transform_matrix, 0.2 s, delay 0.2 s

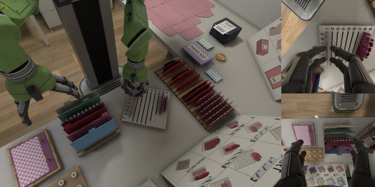R 453 -324 229, 0 0 -100, 0 100 0, 126, tips 18 -74 147, 18 74 147, -18 74 147, -18 -74 147. L 465 -48 78, 8 -7 -99, 72 69 1, 8, tips 18 12 146, 18 -12 146, -18 -12 146, -18 12 146. Base. Camera 764 -247 654, -41 31 -86, 56 83 4
right matrix: -1.000 0.000 -0.002 0.453 0.000 1.000 0.001 -0.324 0.002 0.001 -1.000 0.229; gripper: 0.126; thumb: 0.018 -0.074 0.147; index: 0.018 0.074 0.147; middle: -0.018 0.074 0.147; ring: -0.018 -0.074 0.147
left matrix: -0.685 0.724 0.080 0.465 0.721 0.689 -0.074 -0.048 -0.109 0.007 -0.994 0.078; gripper: 0.008; thumb: 0.018 0.012 0.146; index: 0.018 -0.012 0.146; middle: -0.018 -0.012 0.146; ring: -0.018 0.012 0.146
base: 0.000 0.000 0.000

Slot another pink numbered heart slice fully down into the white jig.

right matrix: -1.000 0.000 -0.003 0.453 0.000 1.000 0.000 -0.324 0.003 0.000 -1.000 0.229
left matrix: -0.578 0.813 0.071 0.476 0.808 0.582 -0.085 0.011 -0.110 0.008 -0.994 0.107; gripper: 0.000; thumb: 0.018 0.011 0.147; index: 0.018 -0.011 0.146; middle: -0.018 -0.011 0.146; ring: -0.018 0.011 0.147
